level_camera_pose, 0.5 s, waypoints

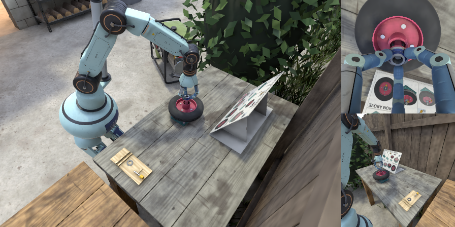R 103 766 830, 1 100 0, 75 -1 66, 25, tips 0 -20 146, 19 9 146, -18 11 146. Base. Camera 1769, 1 74 67, 100 -2 0
R526691458501600500575499566025t500500500i500500500m500500500 B500500500

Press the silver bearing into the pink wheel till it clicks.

R526699458501600500575499567010t500510496i484493492m514491493 B499500500
